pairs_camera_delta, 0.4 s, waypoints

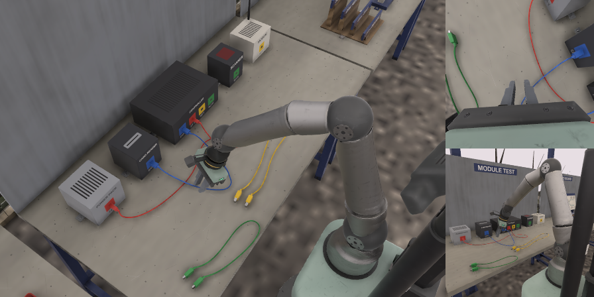R -70 114 1309, -35 64 69, -53 -74 42, 19. Camera 1217, 1 -61 -79

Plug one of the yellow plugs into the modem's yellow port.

position x=+89 y=+2 z=+25 rotation rx=+6.0 ry=-19.2 rz=-17.0
